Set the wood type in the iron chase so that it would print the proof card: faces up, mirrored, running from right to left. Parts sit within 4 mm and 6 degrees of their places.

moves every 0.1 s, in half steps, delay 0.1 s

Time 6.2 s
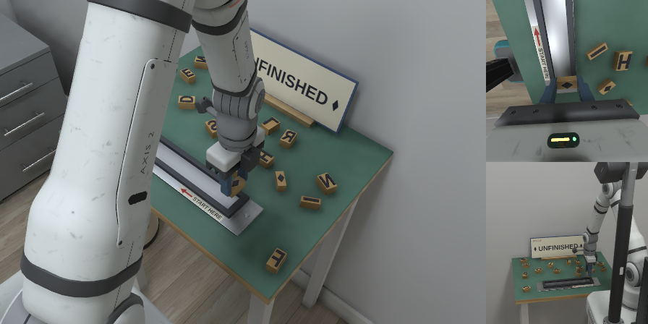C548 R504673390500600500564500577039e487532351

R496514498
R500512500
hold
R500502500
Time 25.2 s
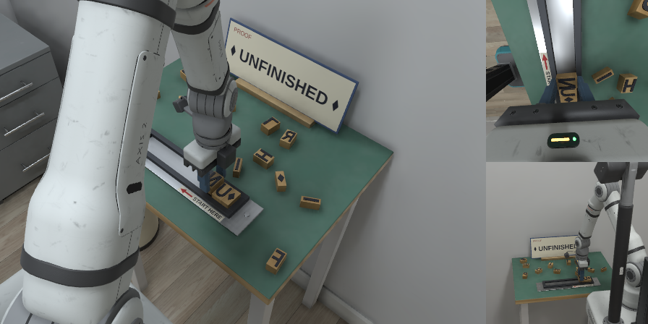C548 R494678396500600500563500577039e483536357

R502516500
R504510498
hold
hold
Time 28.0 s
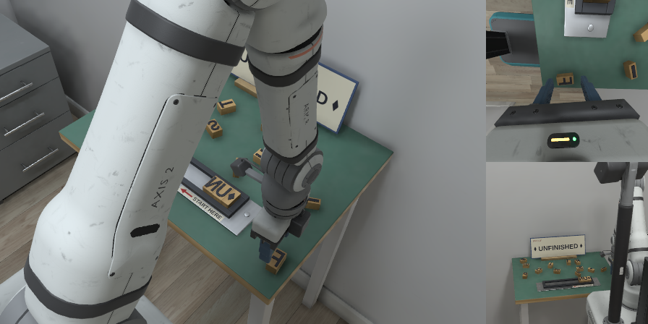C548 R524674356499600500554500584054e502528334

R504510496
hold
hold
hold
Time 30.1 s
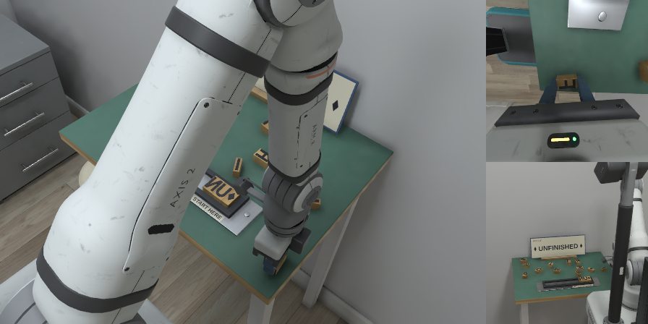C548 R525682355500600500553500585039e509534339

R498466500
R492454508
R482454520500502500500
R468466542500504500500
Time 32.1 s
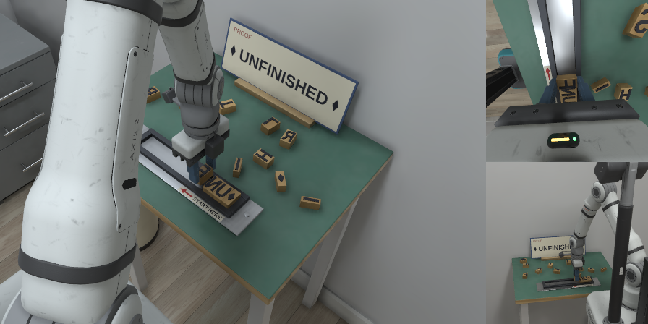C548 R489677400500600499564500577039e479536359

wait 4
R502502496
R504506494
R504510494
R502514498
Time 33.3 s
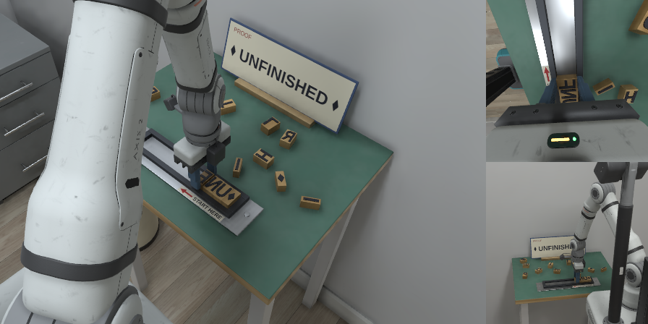C548 R490681399500600500564500577039e480538361

hold
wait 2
R500500498500500500515
hold
hold
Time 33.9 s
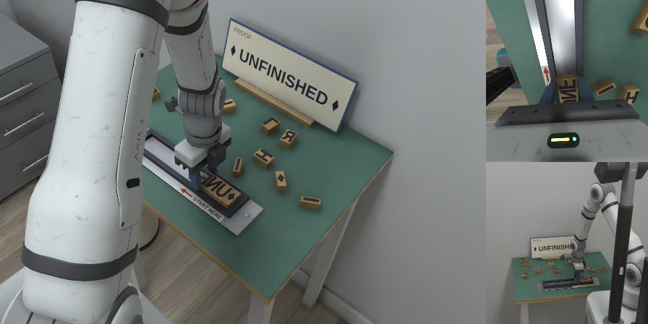C548 R490681399500600500563500577039e480538361

hold
hold
hold
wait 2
R500484500
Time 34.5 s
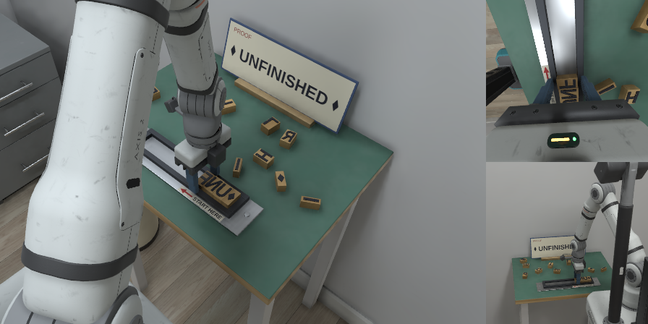C548 R490681399500600500564500577054e480538361

R504470502500498500500
R516462510500486500500
R532468522500470500500
R558476544500448500500
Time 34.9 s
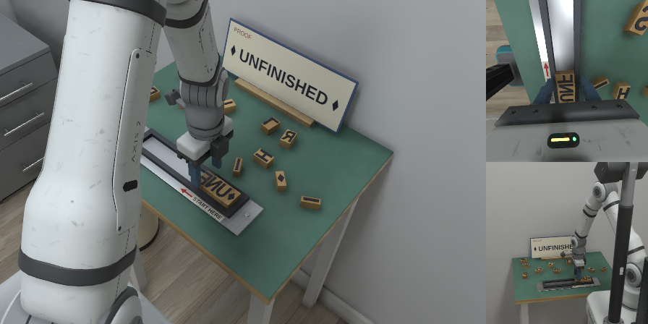C548 R492676400500600500559500581054e480536358

R574488555500432500500
R566504547500440500500
R542518530500460500500
R518516514500480500500
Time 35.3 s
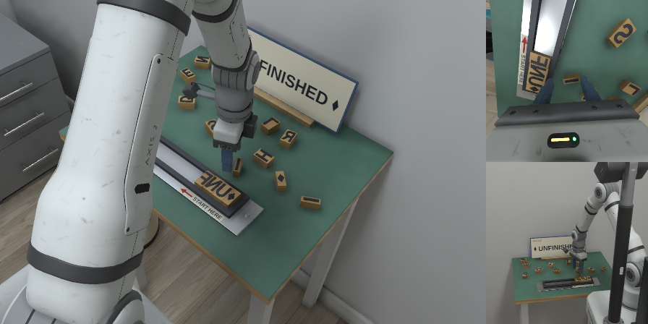C548 R504675410500600500523500597054e486538360

R506510506
hold
hold
hold
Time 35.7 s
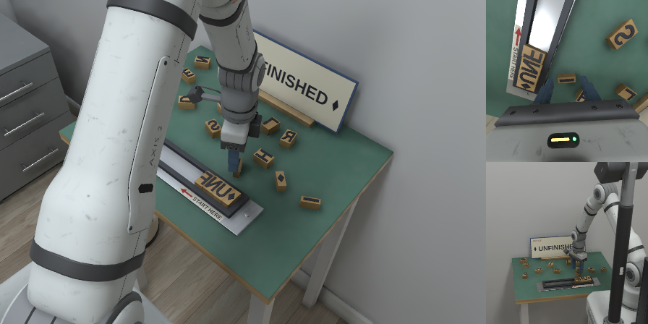C548 R506677411500600500517501599054e488541362

R500500498
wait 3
R500510498
R500520498
R500528498
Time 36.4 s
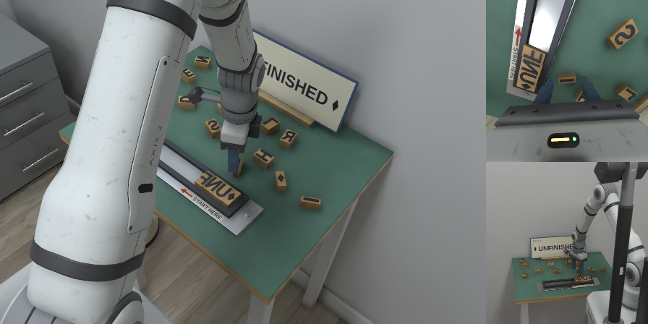C548 R506677411500600500517500599054e488541362

R500524500502500500489
R500518500
R500510500
R500504500
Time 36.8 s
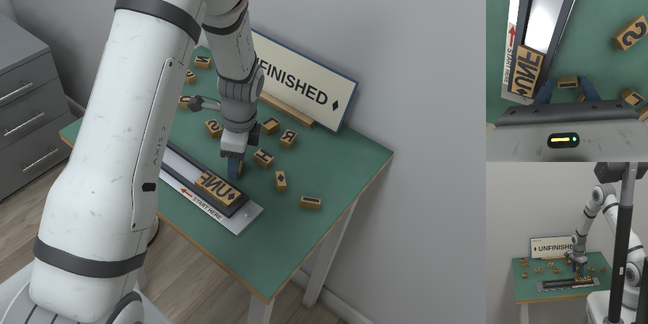C548 R506682410500600500517500599051e489544365

hold
R500500500500500498487
R500498500
hold
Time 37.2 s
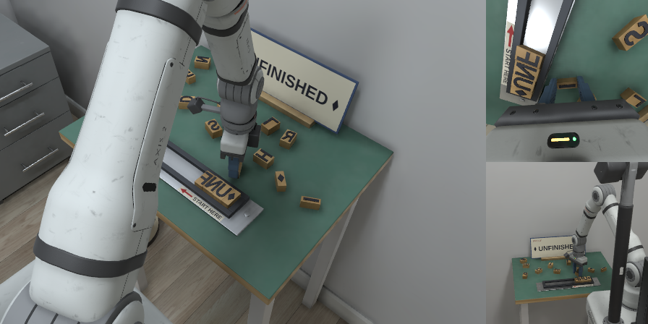C548 R506683410500600500517500599039e490544365

hold
R500500500
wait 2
R500482500
R496466498500502500500
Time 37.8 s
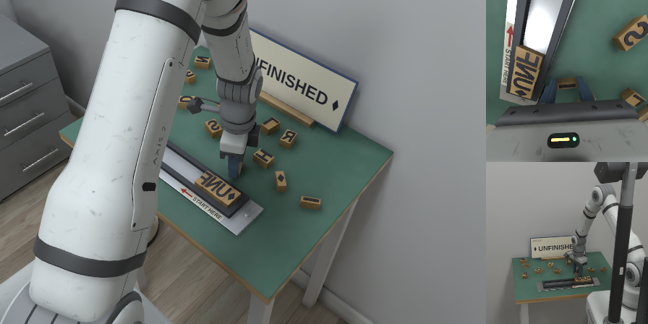C548 R506683410500600500517500599039e489544365

R480454494500514500500
R458456486500528502500
R422464475500552502500
R398478467500568500500
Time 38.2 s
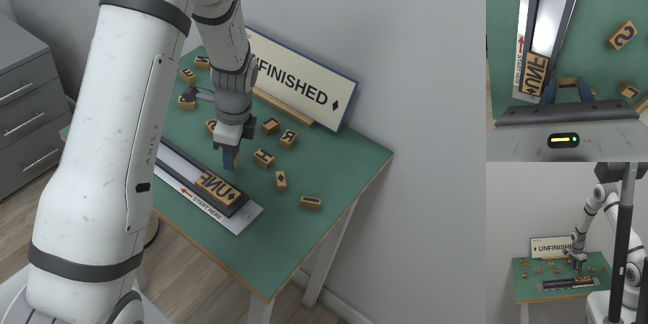C548 R502675409500600500526499596039e486539360

R410496469498560500500
R442512482498540502500
R476524492500520502500
R492526496
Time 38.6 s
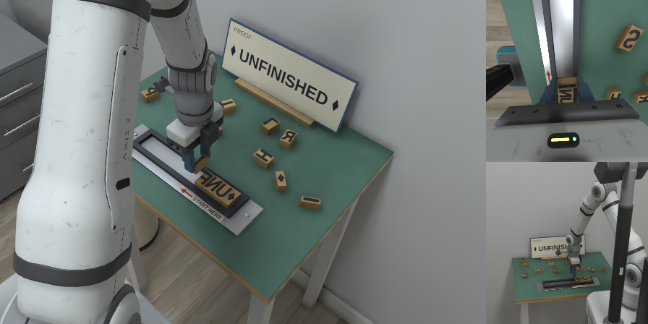C548 R485673404501600500561500579039e476535358

R498518500500502500500
hold
R502504500
hold
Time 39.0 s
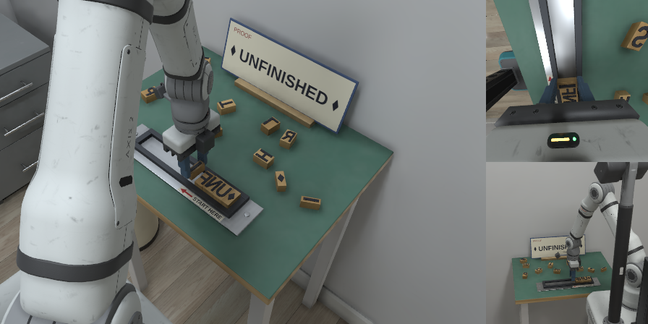C548 R484677404500600500564500577039e476537360

hold
hold
hold
R504502498
R506506496500498500500
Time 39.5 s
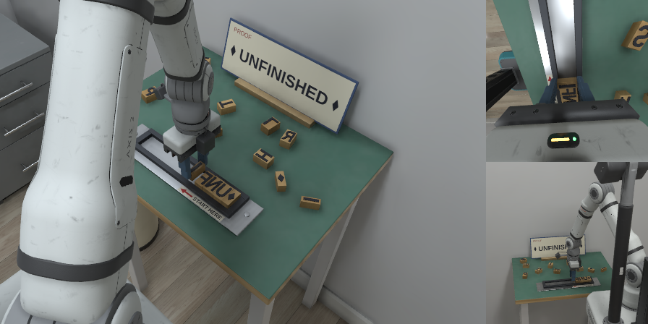C548 R484677403500600500564500577039e476537360

R506510496
R502514498
R502514500
R502514500
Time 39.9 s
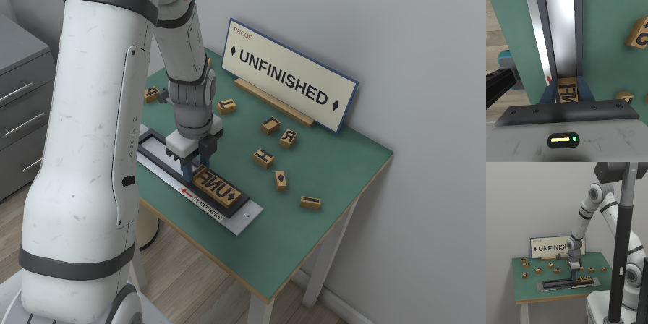C548 R485680403500600500563500578039e477538361

R502510498
R502506498
hold
hold
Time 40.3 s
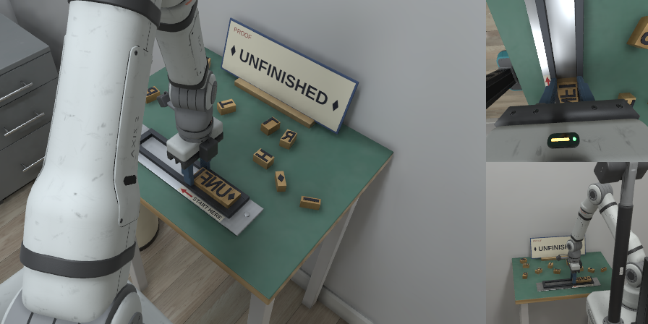C548 R486681403500600500563500578039e478539363

R502500498500500500515
hold
hold
hold
hold
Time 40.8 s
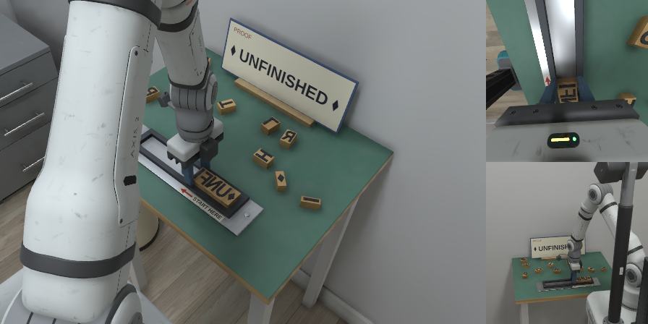C548 R486681403500600500563500578039e478539363

hold
hold
hold
hold
hold
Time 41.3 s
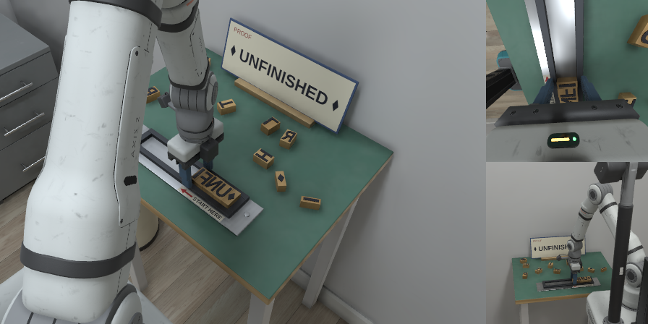C548 R486682402500600500563500578054e478539363

R500484500
R498470502
R498462512502504500500
R498468528502508502500
R498478554504516506500
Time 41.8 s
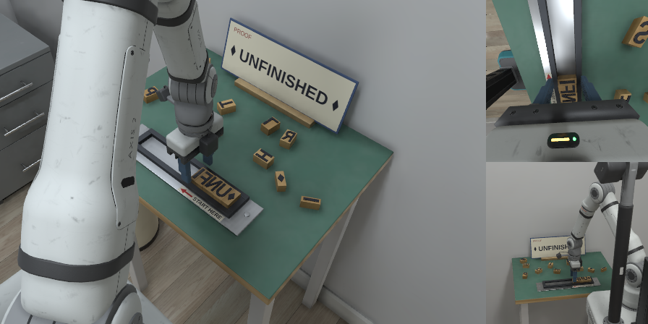C548 R486677403500600500564500577054e477536360

R497486578506524508500
R497494604510532510500
R495498620512536510500
R495500628514538510500
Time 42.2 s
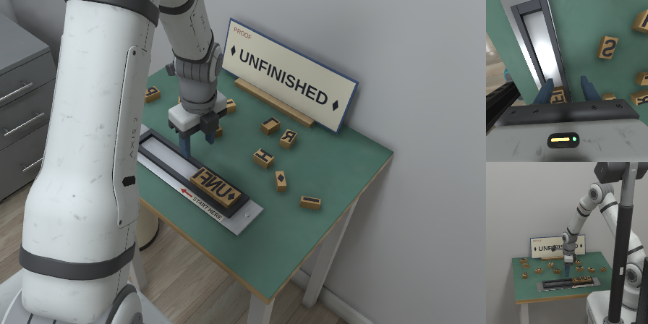C548 R485673418496600505575500566054e478539363

R495498628514538508500
R495498628516538508500
R495500630516538506500
R495500630516538506500
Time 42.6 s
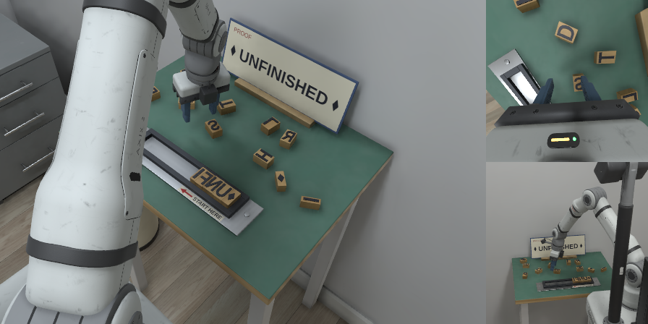C548 R485673444492598516590500544054e478548372

R495500630516538504500
R495498628518538504500
R495498628518538502500
R495498628518538502500
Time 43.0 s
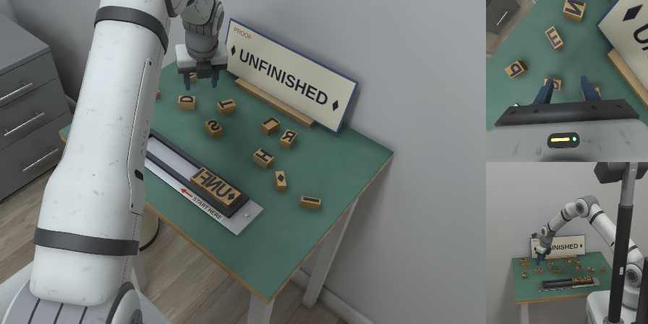C548 R484674470495596527598500519054e476561381

R495500626518538500500
R495502610516534500500
R497502588512528498500
R498506560510518498500
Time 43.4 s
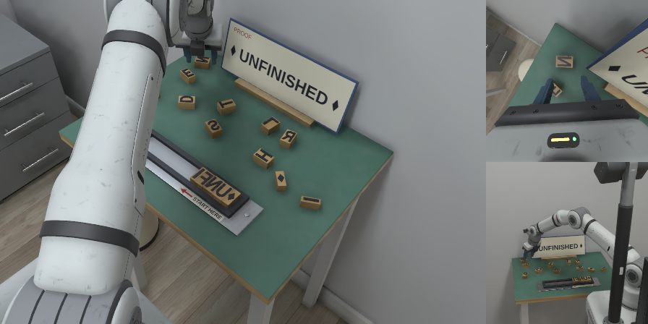C548 R483674495502592538600500493054e473578390

R500508536506510498500
R500510518504506500500
R500506506502502500500
R500504502
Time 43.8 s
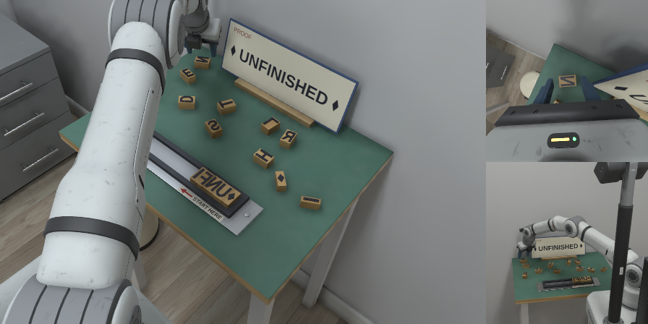C548 R482675504507591541599500484054e472589393

hold
hold
hold
hold
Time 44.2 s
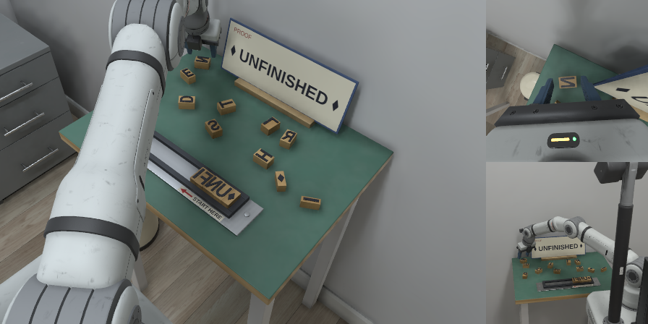C548 R482676504507591542599500484054e472589393

R500510498
R502522498
R502528500
R500524500500498500489
R500516500
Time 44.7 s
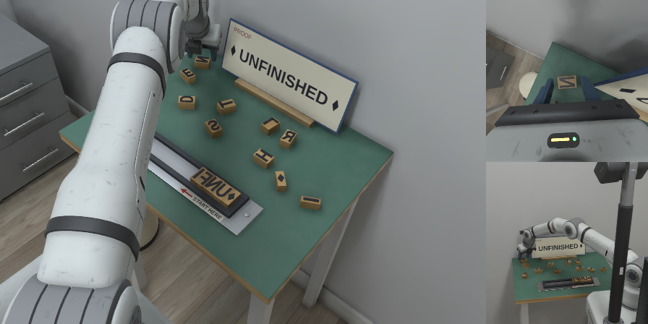C548 R483679504507591542599500484054e472591394

R500510498
R500504500
hold
R500500500500500500487
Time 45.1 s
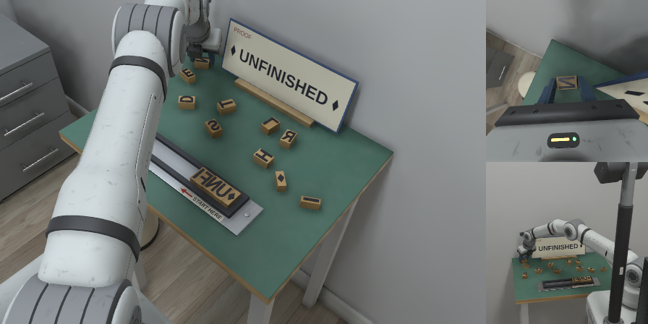C548 R483682504506591542599500485043e472593394

hold
hold
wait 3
R500484500
R500466498
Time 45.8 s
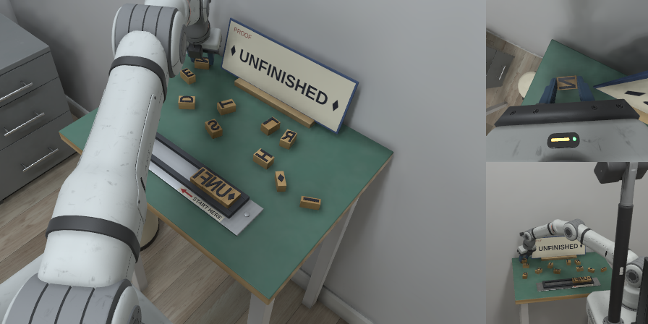C548 R483682504506591542599500485039e472593394

R498452488500498500500
R498454472500492500500
R498462448500484500500
R501474424500476500500
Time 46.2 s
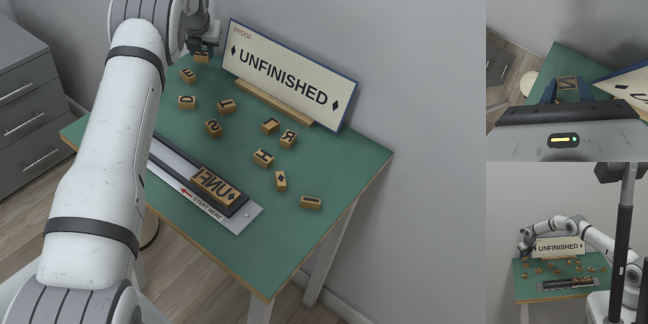C548 R482674502506591542599500487039e472584392

R499486400500470500500
R497496386498464500500
R497500378498462500500
R497502376498462500500
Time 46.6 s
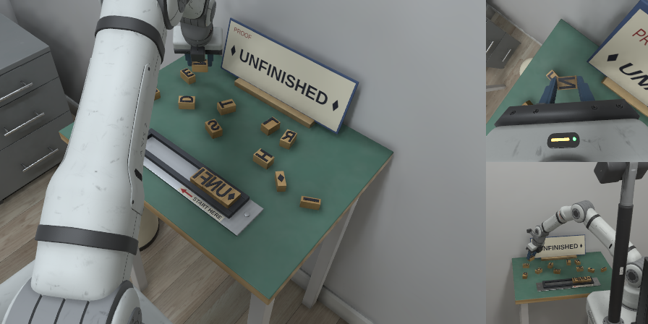C548 R482671483497590543600500507039e475564383

R497500376498462500500
R497500376498460500500
R497500378500460502500
R497502378500462502500
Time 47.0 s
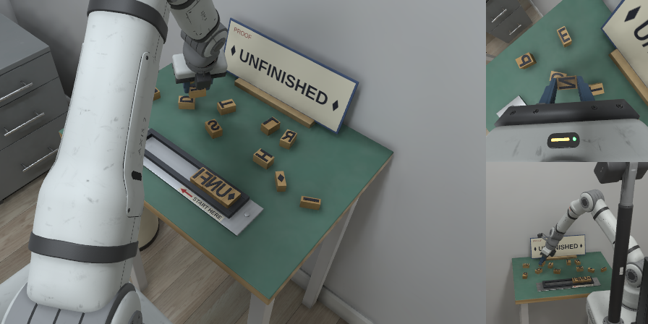C548 R482671458487591540594499533039e478549372

R497502376500462500500
R497502376498460500500
R497502376498460500500
R497502380498462500500
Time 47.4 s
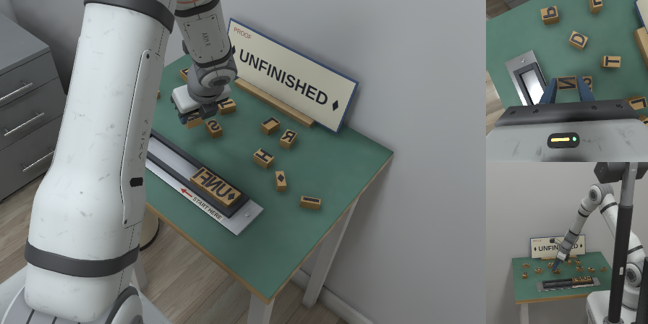C548 R481671433477591535583499556039e482540363

R497502396500466500500
R497504416500472500500
R498510442498482500500
R498516464498488500500
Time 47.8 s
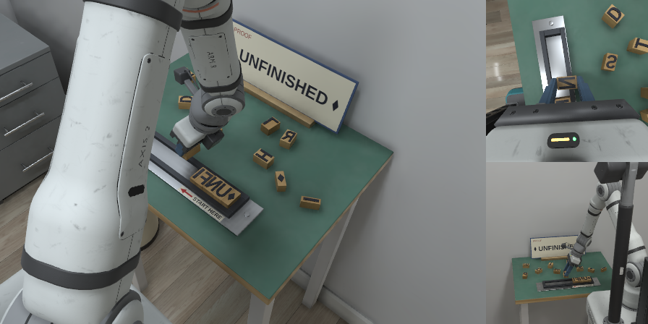C548 R481671412469591529567499574039e485535355

R500522484
R500524496
R500518500
hold
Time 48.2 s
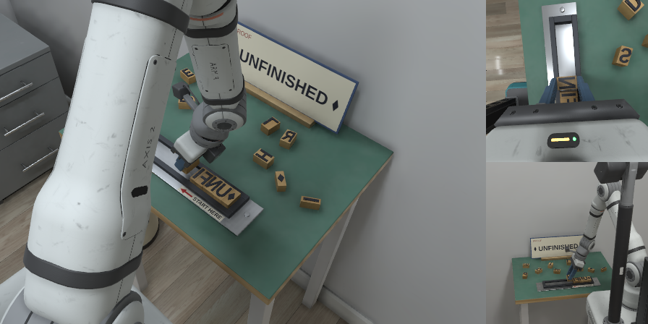C548 R481675407468591527563500577039e487536357

R500502500
hold
hold
hold
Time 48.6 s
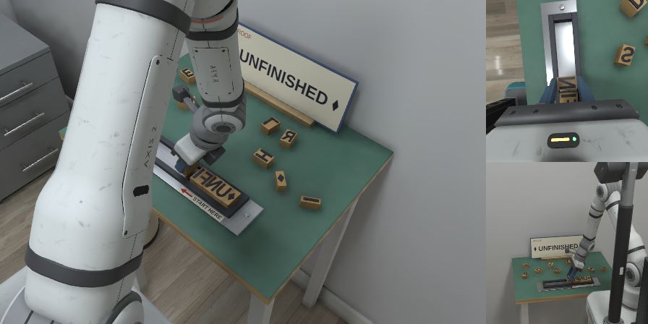C548 R480676407468591527563500577039e487537358

hold
R504502496
R508504494
R510504494500502502500
R506504496
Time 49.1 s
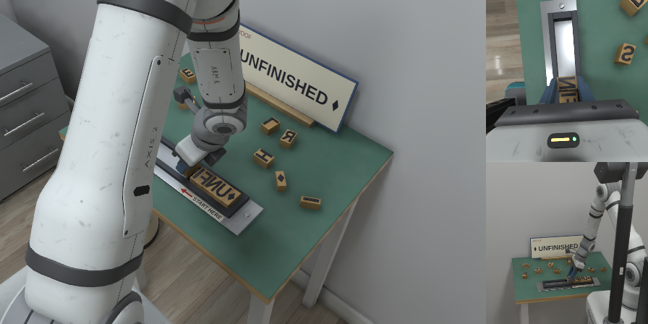C548 R481677406468591527563500577039e488537358

R502508498
R500514498
R502516500
R502514498
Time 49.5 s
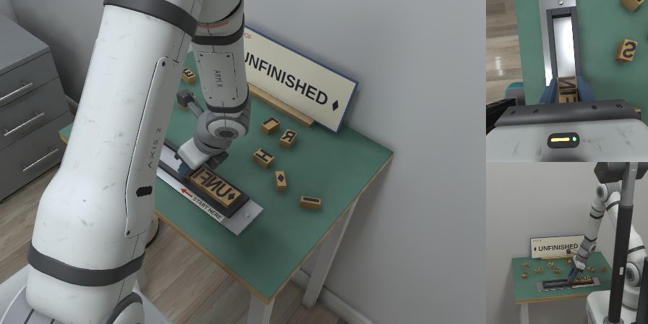C548 R482678406467591527564500577039e489539359

R502508498
R502504498
hold
hold
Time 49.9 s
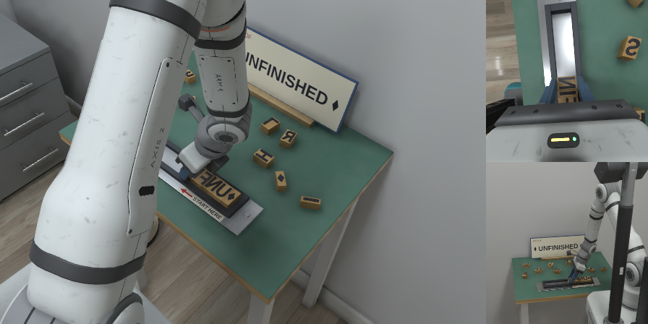C548 R482680406467591527564500577039e490540360

R502502500500500498515
hold
hold
hold
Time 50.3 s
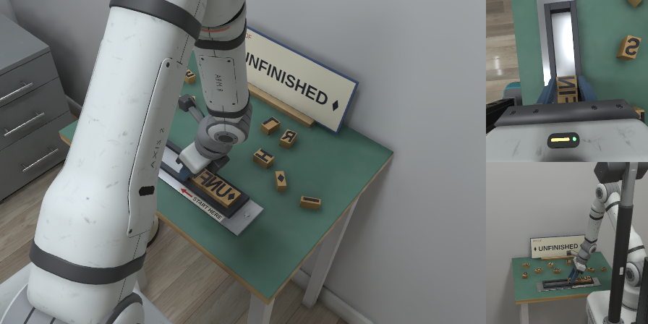C548 R483681405468591527564500577049e490540360

hold
hold
R500484498
R502470498
R512464496498506498500
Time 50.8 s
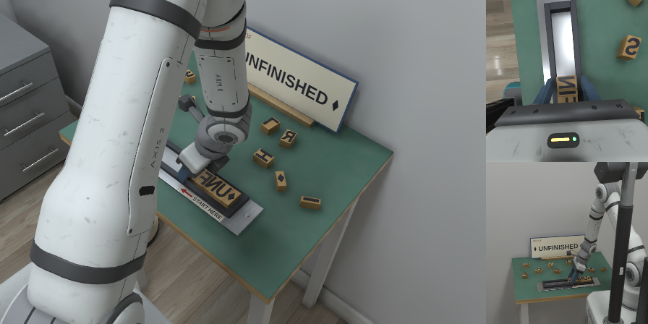C548 R483680405468591527564500577054e490539359

R526468490496514496500
R552480484492526494500
R578490477488538490500
R604498469482550488500
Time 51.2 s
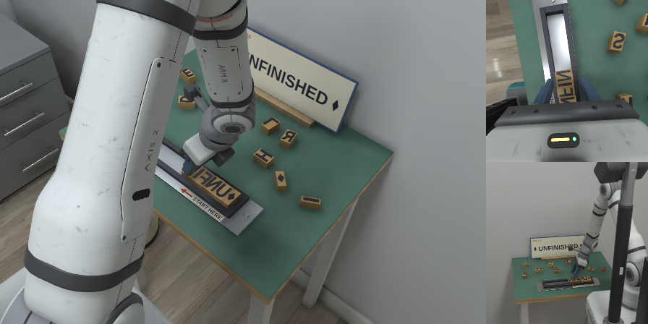C548 R488673404473592527571500571054e489534353

R618500465480558486500
R622500463478560488500
R620500463476560490500
R624502465474560492500
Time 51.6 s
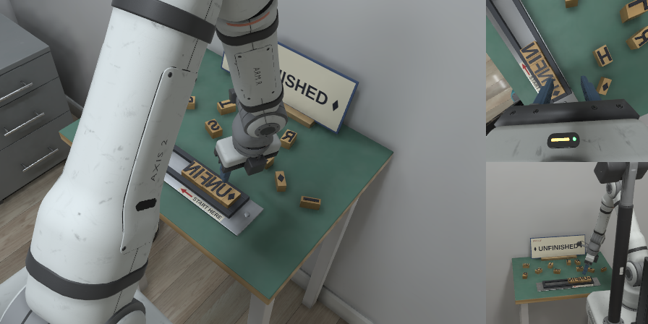C548 R510673397490597522592501540054e495533348

R626502463474562494500
R614502465476556496500
R594504469480546498500
R566510479486532500500
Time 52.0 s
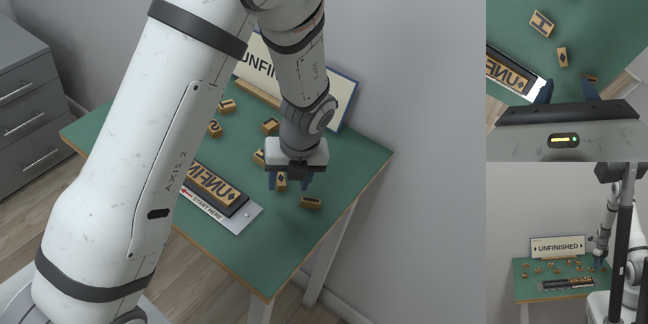C548 R534673390499600508600501499054e504536347

R542516486490522500500
R520516494
R506510498
R500504500
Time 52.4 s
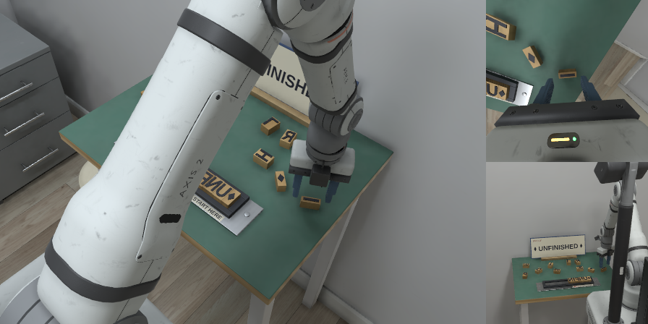C548 R544676387500600500598500483054e510540348

R500502500500500500500
hold
hold
hold
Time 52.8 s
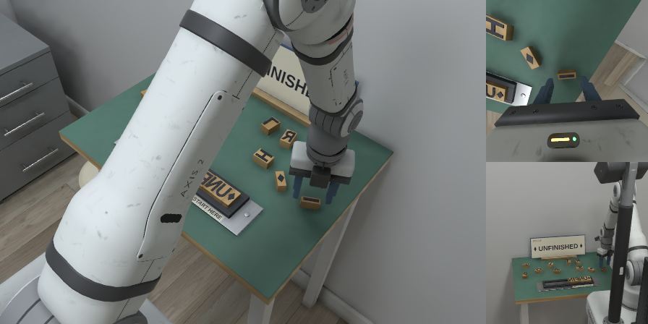C548 R544677387500600500598500482054e510540348

R500510500
R500522500
R500528500
R500524500500500500489
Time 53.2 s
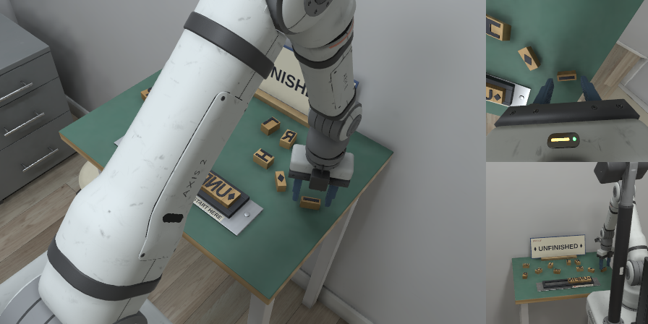C548 R544680387500600500598500483054e511542349

R500518500
R500510500
R500504500
hold
